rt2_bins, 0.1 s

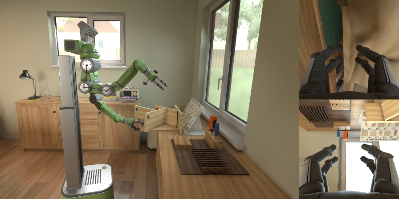R 627 -347 1193, 75 -15 -64, 20 98 0, 62, tips 19 -39 146, 18 39 147, -18 39 147, -18 -39 147. L 526 3 741, 92 -21 -34, 33 -7 94, 34, tips 18 25 147, 18 -25 147, -18 -25 146, -18 25 147. Base. Camera 198 -1609 1362, 24 95 -20, 97 -24 1

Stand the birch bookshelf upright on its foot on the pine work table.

0 128 128 128 128 128 128 129 128 128 128 128 128 128 128 128 128 128 128 128 128 128 128 128 128 128 187 128 128 128 128 128 128 128 128 128 128 128 128 128 128 128
